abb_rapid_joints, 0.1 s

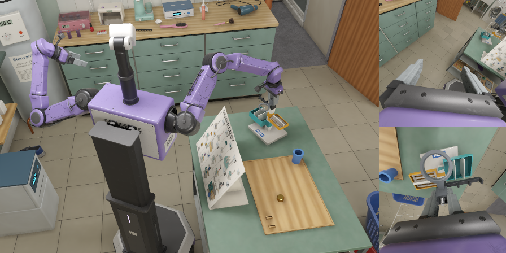R joints 128 4 -44 78 54 -62 2, 546 -540 234, 14 -11 -98, 61 79 -1, 25. L joints 146 126 87 121 74 124 -63, 316 453 419, 61 -50 -62, -57 -82 10, 94. Torso joints 832. Base. Camera -881 -658 1419, 65 28 -70, 36 -93 -3
T_ROB_R: MoveAbsJ [128.3,4.4,-43.7,77.5,54.0,-62.4,2.5], vmax, fine, tool0;
T_ROB_R: g_MoveTo 25.1;
T_ROB_L: MoveAbsJ [145.8,126.3,86.6,121.3,74.4,123.7,-62.7], vmax, fine, tool0;
T_ROB_L: g_MoveTo 94.0;
Set_torso [832.1];
Set_base [0.0,0.0,0.0];

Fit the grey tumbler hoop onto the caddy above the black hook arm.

T_ROB_R: MoveAbsJ [128.0,4.7,-43.5,77.4,54.0,-61.9,2.2], vmax, fine, tool0;
T_ROB_R: g_MoveTo 15.1;
T_ROB_L: MoveAbsJ [145.8,126.2,86.5,121.3,74.4,123.6,-62.5], vmax, fine, tool0;
Set_base [0.1,0.0,0.0];
